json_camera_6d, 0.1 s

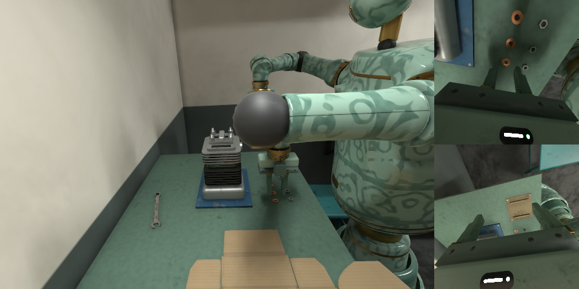R 186 -120 988, 6 92 38, 100 -4 -6, 104. L 186 143 714, 6 92 38, 100 -4 -7, 32. Base. Camera 458, -6 -92 -38
{"right": {"position": [0.186, -0.120, 0.988], "rotation": [0.039, -0.381, 0.924, 0.997, -0.042, -0.059], "gripper": 0.104}, "left": {"position": [0.186, 0.143, 0.714], "rotation": [0.048, -0.386, 0.921, 0.997, -0.037, -0.067], "gripper": 0.032}, "base": [0.000, 0.000, 0.000]}

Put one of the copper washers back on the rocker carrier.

{"right": {"position": [0.186, -0.120, 0.988], "rotation": [0.038, -0.381, 0.924, 0.997, -0.042, -0.059], "gripper": 0.104}, "left": {"position": [0.186, 0.145, 0.715], "rotation": [0.048, -0.386, 0.921, 0.997, -0.037, -0.067], "gripper": 0.032}, "base": [0.000, 0.000, 0.000]}
